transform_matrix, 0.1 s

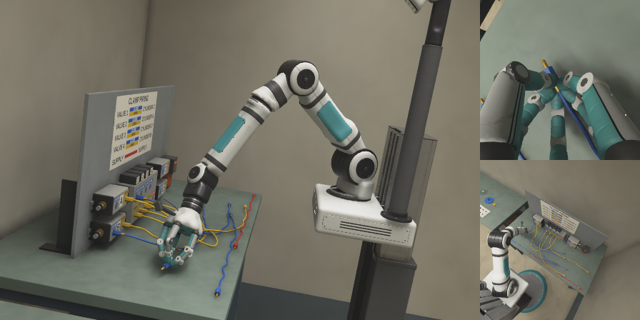R 539 387 28, 13 57 -81, -19 -79 -58, 9, tips 0 -19 142, 9 -5 145, 6 5 145, -8 5 146, -11 -5 145. Base. Camera 285 1620 565, 9 -98 -19, -98 -12 15
matrix: 0.973 -0.190 0.133 0.539 -0.232 -0.792 0.565 0.387 -0.002 -0.581 -0.814 0.028; gripper: 0.009; thumb: 0.000 -0.019 0.142; index: 0.009 -0.005 0.145; middle: 0.006 0.005 0.145; ring: -0.008 0.005 0.146; little: -0.011 -0.005 0.145
base: 0.000 0.000 0.000

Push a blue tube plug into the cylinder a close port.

matrix: 0.973 -0.180 0.146 0.541 -0.232 -0.756 0.612 0.386 0.000 -0.629 -0.778 0.030; gripper: 0.000; thumb: 0.000 -0.020 0.143; index: -0.002 0.001 0.139; middle: -0.003 -0.004 0.138; ring: 0.003 -0.005 0.138; little: -0.001 0.000 0.139
